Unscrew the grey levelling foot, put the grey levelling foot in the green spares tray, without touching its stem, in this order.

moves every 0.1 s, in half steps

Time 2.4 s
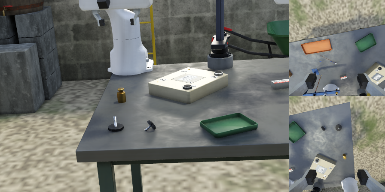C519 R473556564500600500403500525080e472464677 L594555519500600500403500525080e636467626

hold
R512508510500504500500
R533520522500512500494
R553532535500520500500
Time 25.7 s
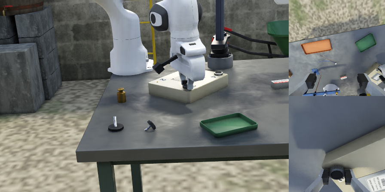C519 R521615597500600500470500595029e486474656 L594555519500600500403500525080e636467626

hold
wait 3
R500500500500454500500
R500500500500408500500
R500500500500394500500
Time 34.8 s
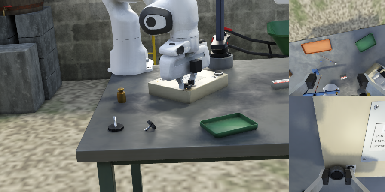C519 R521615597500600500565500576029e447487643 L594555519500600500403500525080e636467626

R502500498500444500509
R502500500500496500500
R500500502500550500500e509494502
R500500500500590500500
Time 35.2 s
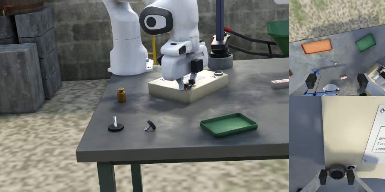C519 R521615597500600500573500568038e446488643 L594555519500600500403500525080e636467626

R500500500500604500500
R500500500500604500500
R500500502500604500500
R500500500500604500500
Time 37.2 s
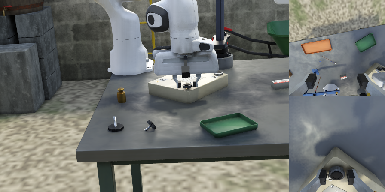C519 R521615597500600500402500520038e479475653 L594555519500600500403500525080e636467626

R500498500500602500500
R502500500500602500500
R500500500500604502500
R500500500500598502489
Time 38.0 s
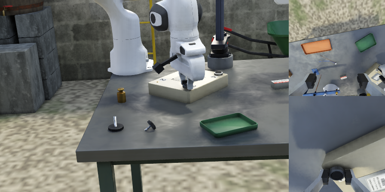C519 R521615597500600500470500595030e486474656 L594555519500600500403500525080e636467626

hold
R502500500500498500500
hold
hold
R502500500500452500500
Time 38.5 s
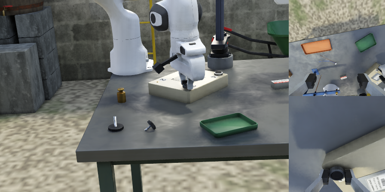C519 R521615597500600500465500594029e486474656 L594555519500600500403500525080e636467626

R502500500500406500500e475502488
R502500500500392500500
R500500500500394500500
R500500502500394500500
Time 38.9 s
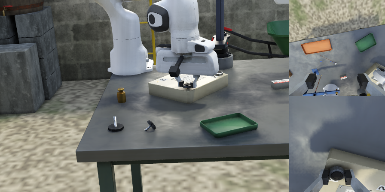C519 R521615596500600500407500537029e481475654 L594555519500600500403500525080e636467626

R500500502500394500500
R500500502500394500500
R498500500502396500500
R498500500500396500500
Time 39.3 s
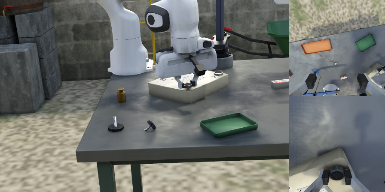C519 R521615597500600500410500456029e476476652 L594555519500600500403500525080e636467626

R498500500500396500500
R498500500500394500500
R498500500500394500500
R498500500500396500500e465510488
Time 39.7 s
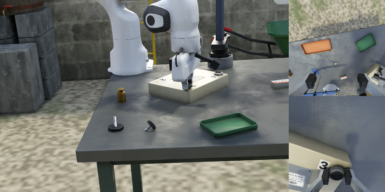C519 R521615597500600500473500404029e470477650 L594555519500600500403500525080e636467626

R498500500500396500500
R498500498500394500500
R498500498500394500500
R498500498500396500500
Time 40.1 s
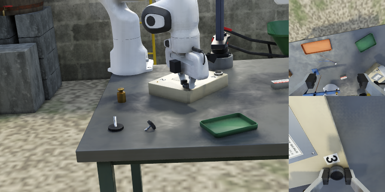C519 R521615597500600500553500415029e463479647 L594555519500600500403500525080e636467626

R498500498500396500500
R498500498500396500500
R499500496500396500500
R499500496500394500500
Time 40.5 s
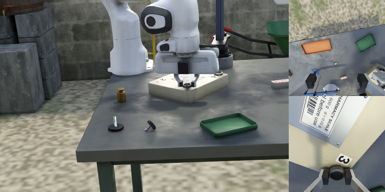C519 R521615597500600500598500482029e456482645 L594555519500600500403500525080e636467626

R499500496500394500500
R500500498500396500500
R500500498500396500500e461524489
R500500498500394500500
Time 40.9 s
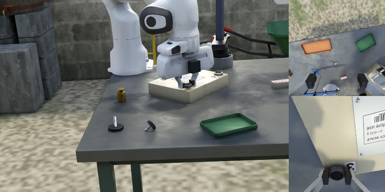C519 R521615597500600500579500561029e448487643 L594555519500600500403500525080e636467626

R502500498500404500510
R502500498500446500509
R502500498500496500500
R502500498500550500500
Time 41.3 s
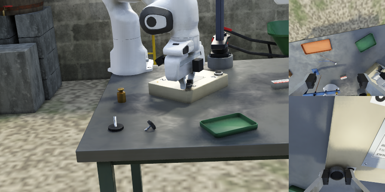C519 R521615597500600500559500581035e445489642 L594555519500600500403500525080e636467626

R500500498500590500500
R500500502500606500500
R500500502500606500500
R500500500500604500500
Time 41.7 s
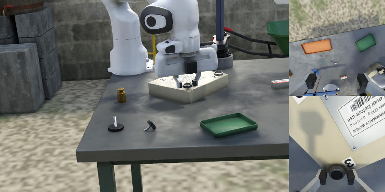C519 R521615597500600500599500513038e451485644 L594555519500600500403500525080e636467626

R500500500500604500500
R500500500498602500500
R500500500498602500500
R500500500500604500500e526488507
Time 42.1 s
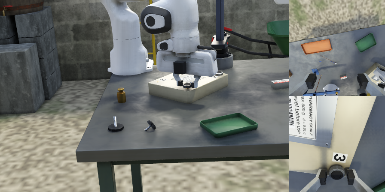C519 R521615597500600500577500436038e459481646 L594555519500600500403500525080e636467626

R500500500500602500500e524490508
R500500500500602500500
R500500502500602500500
R500500500500602500500
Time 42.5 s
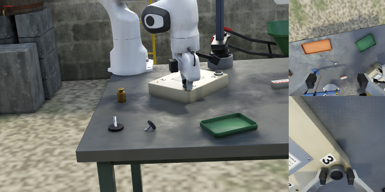C519 R521615597500600500507500400038e465479648 L594555519500600500403500525080e636467626

R500500500500602500500
R500498500500604502500
R500498500500604502500
R500500500498602500500
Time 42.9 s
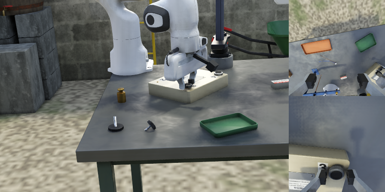C519 R521615596500600500431500427038e472477650 L594555519500600500403500525080e636467626

R500500502498602500500
R500500500500602500500
R500500500500602500500
R500500500500602502500
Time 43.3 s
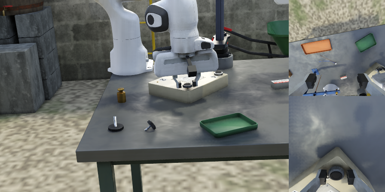C519 R521615597500600500400500500038e477475653 L594555519500600500403500525080e636467626

R502498500500602500500
R500500500500602500500e514498508
R500500500500602500500
R500500500500604500500
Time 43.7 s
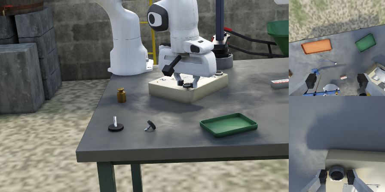C519 R521615596500600500431500573038e482475654 L594555519500600500403500525080e636467626

R500500502500598500489
R500500500500566500500
R500500500500532502500
R500500500500512500495
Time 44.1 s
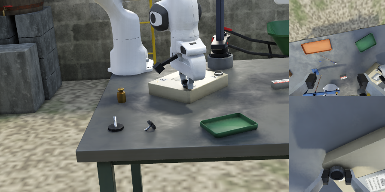C519 R521615597500600500469500595030e485474656 L594555519500600500403500525080e636467626

R500500500500502500500
hold
hold
hold
hold
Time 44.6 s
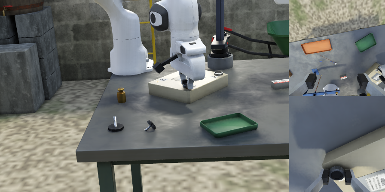C519 R521615597500600500469500595029e485474656 L594555519500600500403500525080e636467626

R500500500500454500500
R500500500500408500500
R500500500500394500500
R500500500500394500500
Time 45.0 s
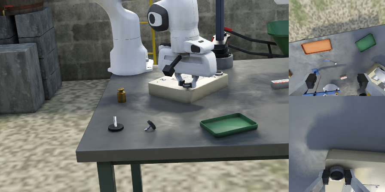C519 R521615597500600500417500555029e482475655 L594555519500600500403500525080e636467626

R500500500500394500500
R500500500500396500500
R500500500500396500500e473504489
R500500500500394500500e471506487
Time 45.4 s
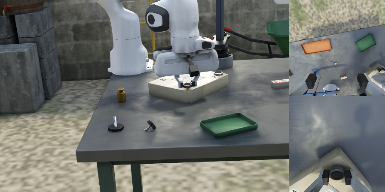C519 R521615597500600500403500475029e477475652 L594555519500600500403500525080e636467626

R500500500500394500500
R500500500500396500500
R498500500500396500500
R498500500500394500500
